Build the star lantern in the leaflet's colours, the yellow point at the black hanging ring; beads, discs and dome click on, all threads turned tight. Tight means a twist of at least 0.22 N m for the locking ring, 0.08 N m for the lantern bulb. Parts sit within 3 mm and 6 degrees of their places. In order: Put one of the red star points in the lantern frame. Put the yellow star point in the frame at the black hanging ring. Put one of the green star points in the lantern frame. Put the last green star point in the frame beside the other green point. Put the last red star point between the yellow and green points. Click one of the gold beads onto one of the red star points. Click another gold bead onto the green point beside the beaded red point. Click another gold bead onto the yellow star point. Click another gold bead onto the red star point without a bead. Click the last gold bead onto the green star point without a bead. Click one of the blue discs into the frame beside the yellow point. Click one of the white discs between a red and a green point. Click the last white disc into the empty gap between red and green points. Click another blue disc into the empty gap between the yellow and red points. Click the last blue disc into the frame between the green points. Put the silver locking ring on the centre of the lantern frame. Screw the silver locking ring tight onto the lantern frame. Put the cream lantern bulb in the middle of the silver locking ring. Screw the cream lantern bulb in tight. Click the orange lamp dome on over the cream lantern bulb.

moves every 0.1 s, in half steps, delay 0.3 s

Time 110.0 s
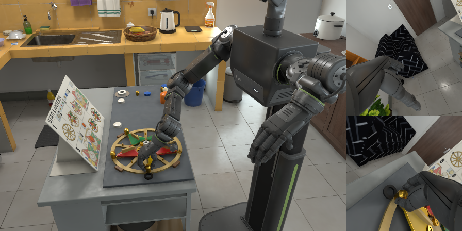C532 R473699474499600500404499472012t518526604i517552605m506549604r491536547l482536543e505646555 L553602378500600500593500537080t513510603i518411604m503410605r489410602l476412586e647570400

R505494496t500499500i501500500m500499500
R503490495i500501500m500501500
R503490495t500498500i499501500m501502500
R504488498t500499500i499502500m501503500
R503484502t500499500i499502500m501503500e492490502
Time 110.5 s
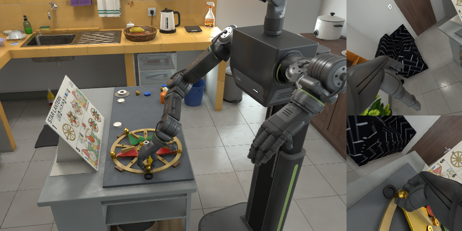C532 R473699474499600500404500472014t518525604i517553606m506549604r491536547l482536543e505646555 L553602378500600500593500537080t513510603i518411604m503410605r489410602l476412586e648570400

R502470504t498493500i500508500m500510500r500499503l500498502
R497458512499500497500t496489500i501509500m500513500l500499502
R482452541502506494500t496492500m499512501r500499506l501498505
R466454581501510491500t497497500i501503500m499505501r500499504l500499502e480468563
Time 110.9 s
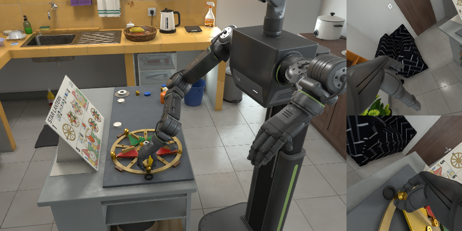C532 R473698473500600500404500472020t518522604i516556606m506553604r491536547l482536543e505645555 L553602377500600500593500537080t513510603i518411604m503410605r489410602l476412586e648570400

R450462618503516488500t498500500i502501500r500500503l501498503e468440592
R442470646503520485500r500500502l501499502e459410609
R438478663503524481500i502500500e468402618
R438484670504526479500r500500502e488414617
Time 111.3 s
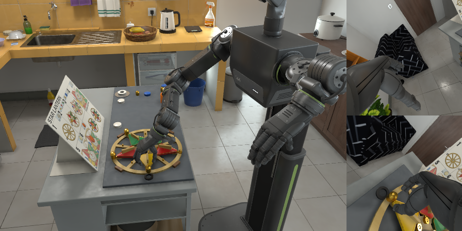C532 R471692477502600501404502474039t514513604i517564606m506566605r491534552l482533547e502642559 L553602377500600500593500537080t513510603i518411604m503410605r489410602l476412586e648570400

R440486674504526476500l500500501e507430613
R445488674504526476500e520442607
R446490675503524478500r500499501e529448601
R451492676502526479500l500501501e535450593
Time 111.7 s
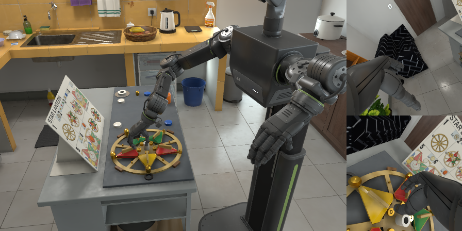C532 R462688500511599501402511485038t513514604i520564606m505565605r491534554l483532549e497629577 L553602378500600500593500537080t513510603i518411604m503410605r489410602l476412586e648570400

R455494677499526483500
R460494677498526484500
R463496679499526487500
R466496679500524493500
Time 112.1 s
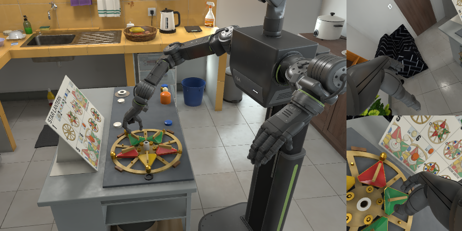C532 R454686526523597501403523498038t513514604i520564606m505565605r492534556l482532550e501621593 L553602378500600500593500537080t513510603i518411604m503410605r489410602l476412586e648570400

R473498679501526496500
R477498679501526498500
R482500680500526500500
R483500681500526500500
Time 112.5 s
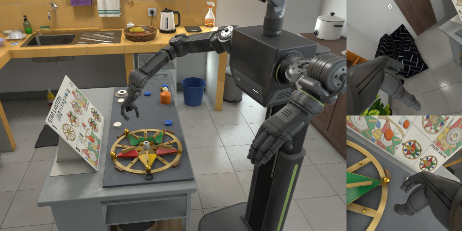C532 R448686553530595496405530511038t513514604i520564606m505565605r492533556l482533550e508614605 L553602378500600500593500537080t513510603i518411604m503410605r489410602l476412586e648570400

R488502681502526501500
R492504682502526501500
R498506681502526501500
R502506679504526505500
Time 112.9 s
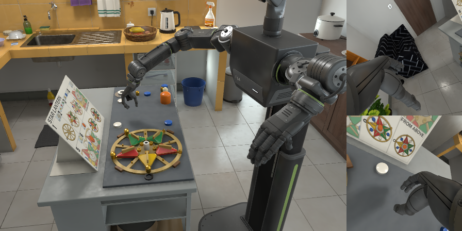C532 R444686580530595492408531524038t513514604i520564606m505565605r492533556l482533550e515609613 L553602378500600500593500537080t513510603i518411604m503410605r489410602l476412586e648570400

R508508680507526514500
R513512676512526525500
R518514668518526534500
R520518650522524539500
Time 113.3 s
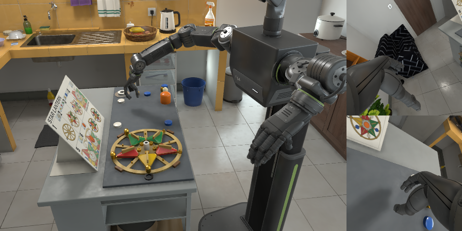C532 R443687608528595488412531536038t513514604i520564606m505565605r492533556l482533550e519606616 L553602378500600500593500537080t513510603i518411604m503410605r489410602l476412586e648570400

R518522618522518536500
R514526584519512529500
R510520547
hold
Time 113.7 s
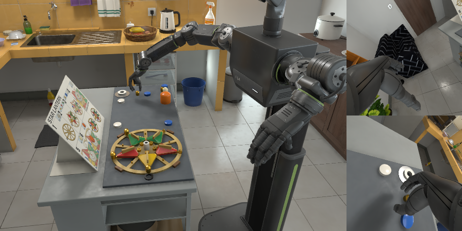C532 R444690635513599492415515550038t513514604i520564606m505565605r492533556l482533550e523604619 L553602378500600500593500537080t513510603i518411604m503410605r489410602l476412586e648570400

R503504507
hold
hold
hold
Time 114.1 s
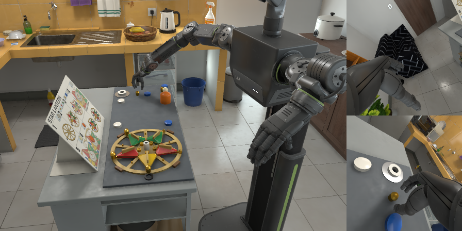C532 R445693645500600499416501555038t513514604i520564606m505565605r492533556l482533550e524605620 L553602378500600500593500537080t513510603i518411604m503410605r489410602l476412586e648570400

hold
hold
R504498498
R505498496
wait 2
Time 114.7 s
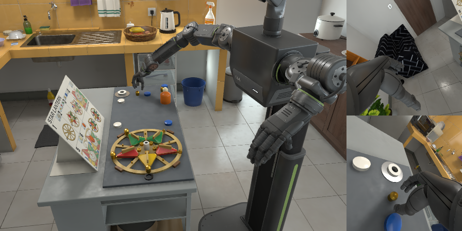C532 R445693646500600500417500555038t513514604i520564606m505565605r492533556l482533550e524605620 L553602378500600500593500537080t513510603i518411604m503410605r489410602l476412586e648570400

hold
hold
R491500496
R483498493
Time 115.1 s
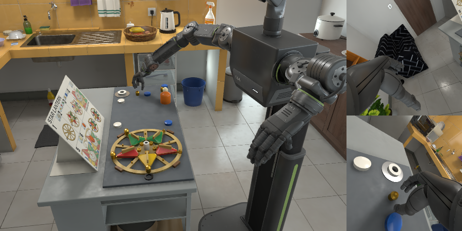C532 R446693645500600500417500555038t513514604i520564606m505565605r492533556l482533550e524605620 L553602378500600500593500537080t513510603i518411604m503410605r489410602l476412586e648570400

R483498493
R489498495
hold
hold
hold
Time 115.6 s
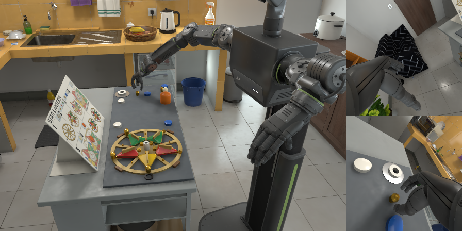C532 R444693645500600500417500555038t513514604i520564606m505565605r492533556l482533550e523606619 L553602378500600500593500537080t513510603i518411604m503410605r489410602l476412586e648570400

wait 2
R502514501t500505500i500494500m500495500
R501528503
R502542501t500505500i500494500m500495500
R502546501t500504500i500493500m500495500
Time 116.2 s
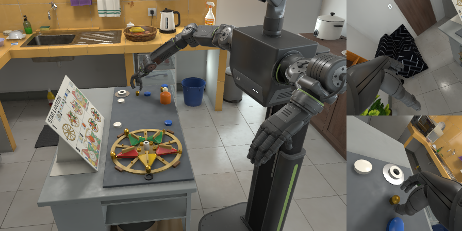C532 R443693644500600500417500555038t513514604i520564606m505565605r492533556l482533550e523607619 L553602378500600500593500537080t513510603i518411604m503410605r489410602l476412586e648570400

R502534501t500504500i500493500m500495500
Rt500504500i500493500m500495500
Rt500504500i500493499m500495500
Rt500505500i500498499m500495500
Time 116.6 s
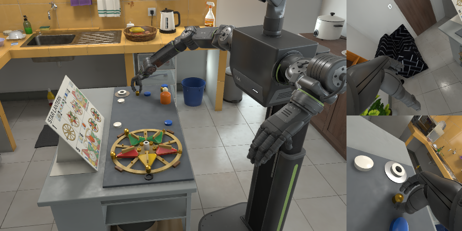C532 R443698644500600499417500555027t513519604i520557606m505559605r492533556l482533550e522611617 L553602378500600500593500537080t513510603i518411604m503410605r489410602l476412586e648570400

Rt499500500m500495500
Rt500505499i499496499m500498499
Rt501514496i498491498m500495497r500500498l500500498
Rt502519494i498490497m500493496
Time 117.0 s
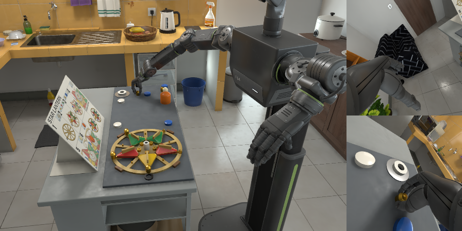C532 R443701645500600500416500555018t513522605i520551606m505553606r492533556l482533550e521613616 L553602378500600500593500537080t513510603i518411604m503410605r489410602l476412586e648570400

Rr500500497l501500498
Rt501518495i499491497m499492497l501500498
Rr500500498
Rt501518494r500500498l500500498
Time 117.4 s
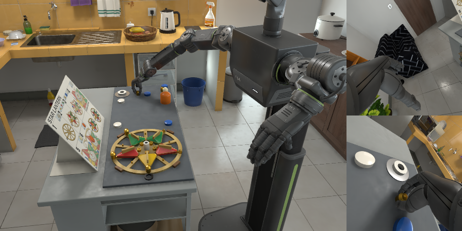C532 R443701645500600500417500555015t513523604i520549605m505552605r492533554l482533549e521613616 L553602378500600500593500537080t513510603i518411604m503410605r489410602l476412586e648570400

Rt502518494r500500498l500500498
hold
Ri498491497m501490496r500500498l500500498
Rt502518494r500500498
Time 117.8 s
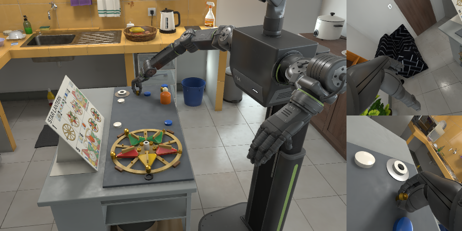C532 R443701645500600500417500555014t513524604i521548605m504553605r492533552l482533547e521613616 L553602378500600500593500537080t513510603i518411604m503410605r489410602l476412586e648570400

Ri497491496l500501498e508508503
Rt502519494i497491496m499489495r500501498e512516503
Ri497490496e517522504
Rt502520493l500501499e519526503
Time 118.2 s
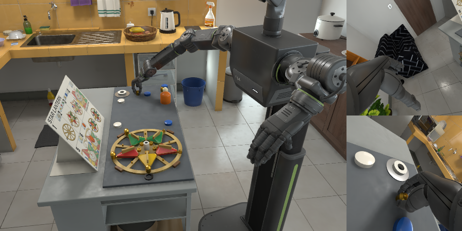C532 R443701645500600500417500555014t513524604i521548605m505553605r492533550l482533545e521613616 L553602378500600500593500537080t513510603i518411604m503410605r489410602l476412586e648570400

R503500499r500501499e521528502
Rt502521493e522532500
Re521536497
Rt502521492i498489495m500488495r500501500e523542494
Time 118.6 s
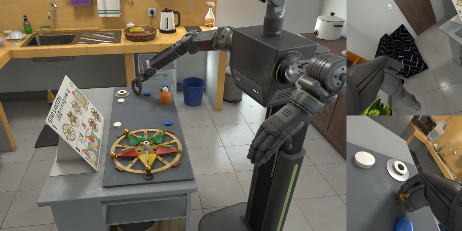C532 R443701644500600500416500555013t513524604i520548605m504553605r492534548l482534543e523616616 L553602378500600500593500537080t513510603i518411604m503410605r489410602l476412586e648570400

R502498501t502522492e523544491
Ri497489495e525550488
Rr499501500e521554483
Re519556479
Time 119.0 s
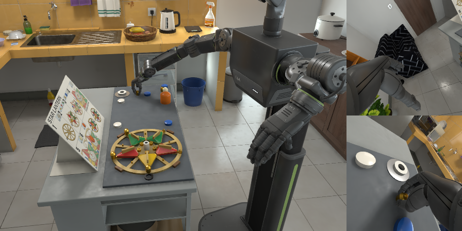C532 R443701644500600500416501555013t513525604i520548605m504553605r492535547l482535543e526621616 L553602378500600500593500537080t513510603i518411604m503410605r489410602l476412586e648570400

R503498502
hold
hold
hold
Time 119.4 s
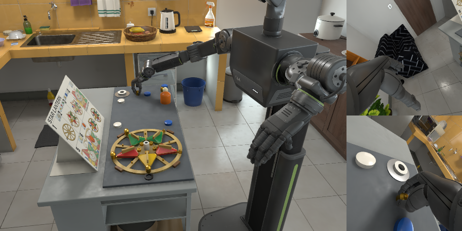C532 R443701644500600500416500555013t512525604i520547605m504553605r491536547l482535543e529629614 L553602378500600500593500537080t513510603i518411604m503410605r489410602l476412586e648570400

hold
R503480495502498501500
R507464486502494501500
R523448455500480500500e552466541
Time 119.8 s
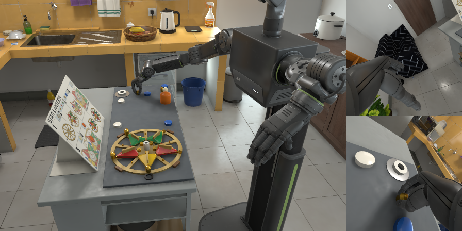C532 R443701645500600500417500555013t512525604i520547605m504553605r491536547l482535543e530631613 L553602378500600500593500537080t513510603i518411604m503410605r489410602l476412586e648570400

R541446417500464500500
R557450377500448500500
R569458352498438499500
R575468336498432499500
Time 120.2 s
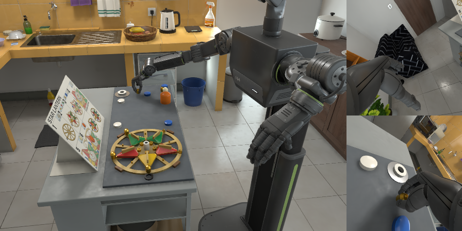C532 R444696641500600501414500551013t512525604i520547605m504553605r491536547l482535543e533629616 L553602378500600500593500537080t513510603i518411604m503410605r489410602l476412586e648570400

R578474331497428498500
R579480329497428498500
R579484329497426498500
R579488329498426499500
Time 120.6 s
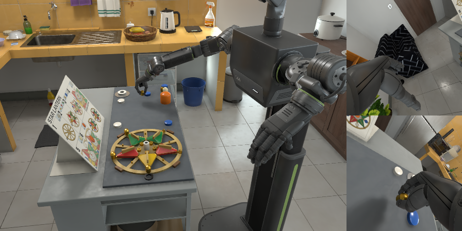C532 R454690620499600501402499522013t512525604i520547605m504553605r491536547l482535543e546623623 L553602378500600500593500537080t513510603i518411604m503410605r489410602l476412586e648570400

R579490329498426499500e506476509
R579492329498426499500e489470509
R579494329497428498500
R579496329497428498500
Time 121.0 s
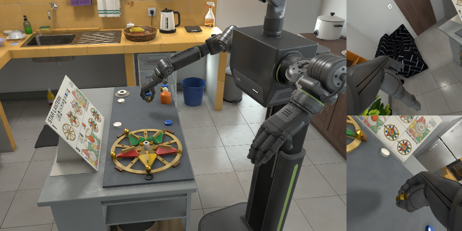C532 R464688597499600501401500489013t512525604i520547605m504553605r491536547l482535543e554621625 L553602378500600500593500537080t513510603i518411604m503410605r489410602l476412586e648570400

R579498329497428498500
R578500331497426498500
R579502334497426498500
R578504336498426499500e434554461
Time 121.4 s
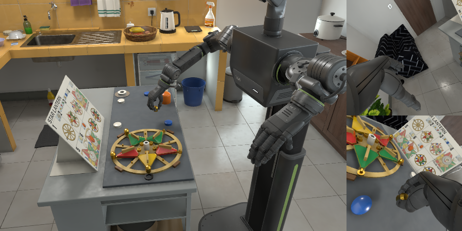C532 R477686568499600501414500448013t512525604i520547605m504553605r491536547l482535543e551617626 L553602378500600500593500537080t513510603i518411604m503410605r489410602l476412586e648570400

R578506336498428499500
R580508332498426499500
R578510331498426499500
R575514336497428501500
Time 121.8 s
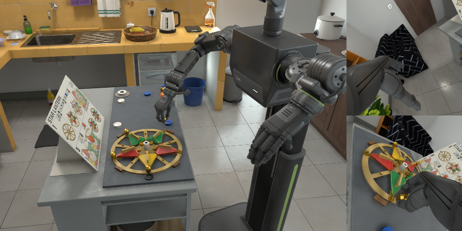C532 R487687546500600501436501423013t512525604i520547605m504553605r491536547l482535543e540619623 L553602378500600500593500537080t513510603i518411604m503410605r489410602l476412586e648570400

R568518351497434501500
R553524379497448501500
R541524412498462499500
R524520449498478499500
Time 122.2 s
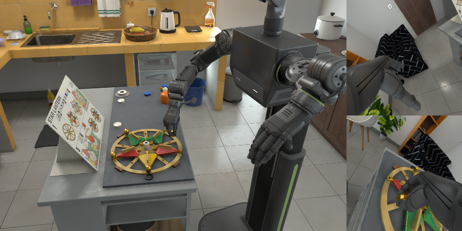C532 R500689518500600501473501404013t512525604i520547605m504553605r491536547l482535543e534637610 L553602378500600500593500537080t513510603i518411604m503410605r489410602l476412586e648570400

Rt502522492m501487494
R506504492
hold
hold
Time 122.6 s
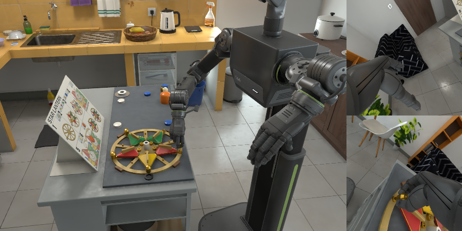C532 R506693504500600501492501400013t512525604i520547605m504553605r491536547l482535543e530648598 L553602378500600500593500537080t513510603i518411604m503410605r489410602l476412586e648570400

hold
hold
hold
R501500503
R501500506
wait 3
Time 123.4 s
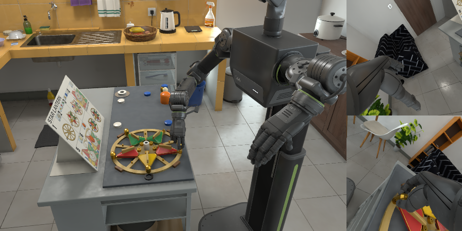C532 R507693503500600500494500400013t512524604i520547605m506553605r491536547l482535543e530649597 L553602378500600500593500537080t513510603i518411604m503410605r489410602l476412586e648570400

hold
R503500499500500507500
R504500498499500512500
R505500496499500516500
R505498496501500517500
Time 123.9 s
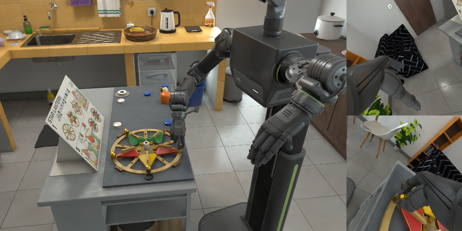C532 R506693504500600500494500400013t512524604i520547605m506553605r491536547l482535543e530648597 L553602378500600500593500537080t513510603i518411604m503410605r489410602l476412586e648570400

R504498498500500514500
hold
hold
hold
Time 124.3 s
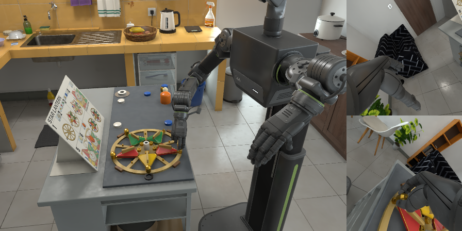C532 R507694503492600500494500400013t512524604i520547605m506553605r491536547l482535543e531649597 L553602378500600500593500537080t513510603i518411604m503410605r489410602l476412586e648570400

hold
R501502503
R501504503
R501506503
R502506501
R502506501
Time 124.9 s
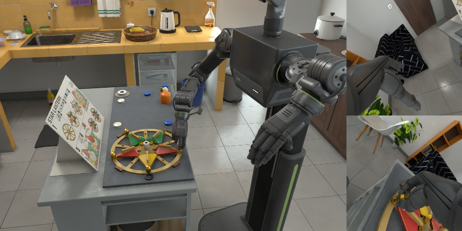C532 R507693503489599500494499400013t512524604i520547605m506553605r491536547l482535543e532650597 L553602378500600500593500537080t513510603i518411604m503410605r489410602l476412586e648570400

R502508501
R501510503t503523492i498491497
R501510503
hold
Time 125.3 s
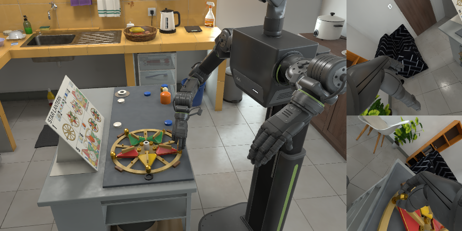C532 R507695503489599500494499400013t512524604i520547605m506553605r491536547l482535543e532650597 L553602378500600500593500537080t513510603i518411604m503410605r489410602l476412586e648570400

hold
hold
hold
R502504501t504532485i497485493m498482491
